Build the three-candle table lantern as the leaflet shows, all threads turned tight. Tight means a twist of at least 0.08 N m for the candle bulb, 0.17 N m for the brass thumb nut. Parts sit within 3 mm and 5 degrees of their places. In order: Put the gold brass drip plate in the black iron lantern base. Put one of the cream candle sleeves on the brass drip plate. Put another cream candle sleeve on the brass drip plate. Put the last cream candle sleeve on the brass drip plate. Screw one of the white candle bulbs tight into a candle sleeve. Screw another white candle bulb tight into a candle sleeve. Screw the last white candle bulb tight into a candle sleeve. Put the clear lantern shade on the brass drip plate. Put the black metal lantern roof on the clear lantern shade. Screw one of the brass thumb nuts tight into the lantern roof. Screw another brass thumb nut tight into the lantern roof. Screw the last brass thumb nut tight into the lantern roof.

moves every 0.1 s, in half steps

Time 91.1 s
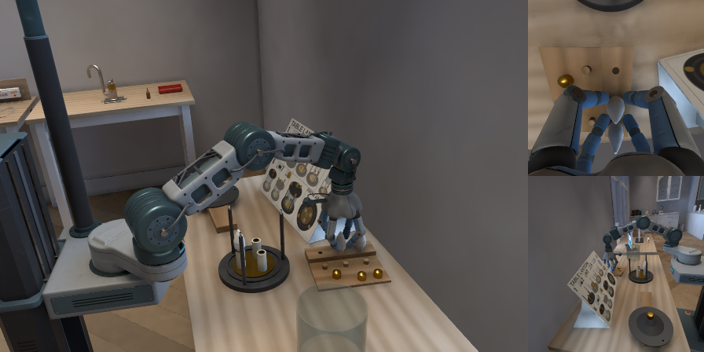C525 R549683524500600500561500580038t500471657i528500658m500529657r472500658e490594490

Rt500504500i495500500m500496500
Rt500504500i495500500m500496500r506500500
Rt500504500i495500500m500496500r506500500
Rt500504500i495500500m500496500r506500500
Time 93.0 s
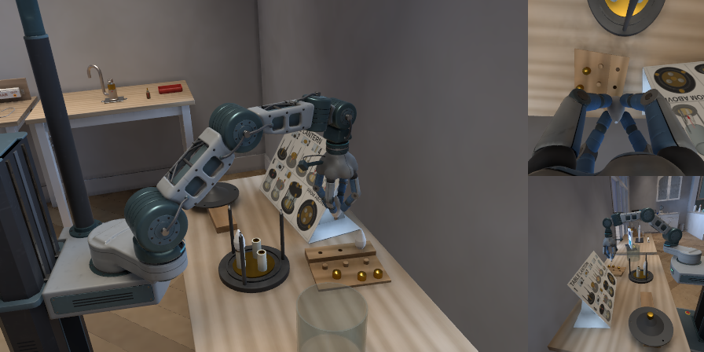C525 R544651523500600500544500590025t500478657i522500658m500522657r479500658e483582487

R439410498500430500500
R423426498499414502500
R415448497499404502500
R411466497499398502500
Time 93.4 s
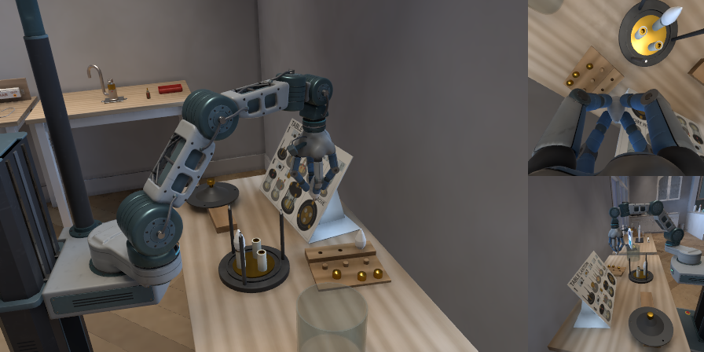C525 R528637523501600500481500598025t500478657i522500658m500522657r479500658e470572482

R409476497499396502500
R409480497499396502500
R409484497500396500500
R409488497500396500500
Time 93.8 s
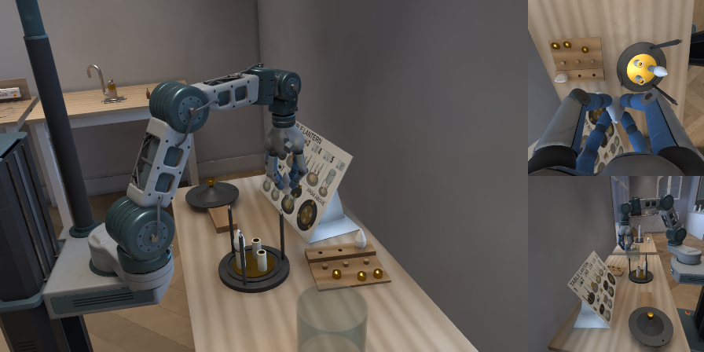C525 R509633522501600500419500558025t500478657i522500658m500522657r479500658e456565475

R409504497499396502500
R413528496499398502500e446492474
R429560496499416502500e456498481
R445584498500436500500
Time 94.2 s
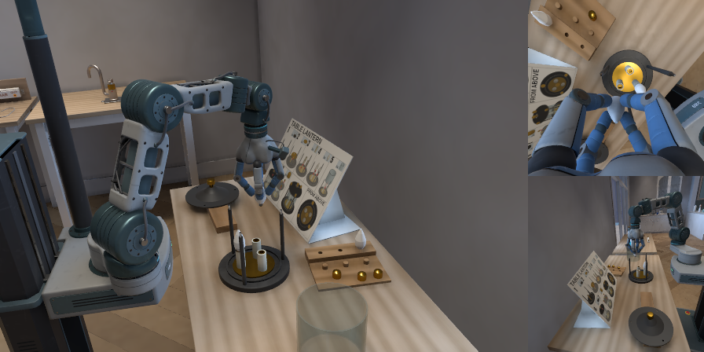C525 R492641521500600500400500495025t500478657i522500658m500522657r479500658e444563470

R468594500500460500500
R483590500500480500500
R493568497500492500500
R498544499
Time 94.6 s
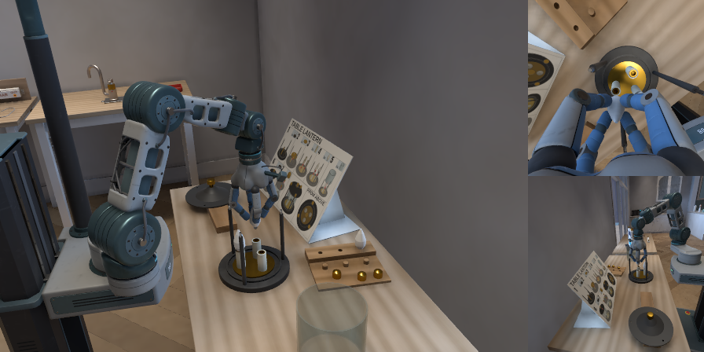C525 R488658521500600500402500480025t500478657i522500658m500522657r479500658e444564472

R500520500
hold
hold
hold
hold
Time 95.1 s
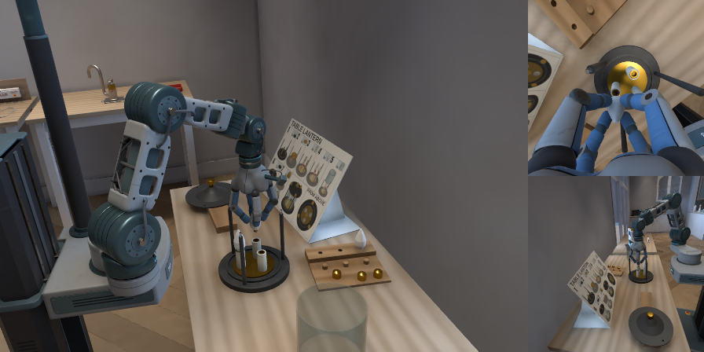C525 R488660521500600500402500480025t500478657i522500658m500522657r479500658e445564472

R500506500500490500500
R500512500500476500500i486499494r514499494
R499520502500464500500i486499494r514499494
R499524502500456500500i486499494r514499494
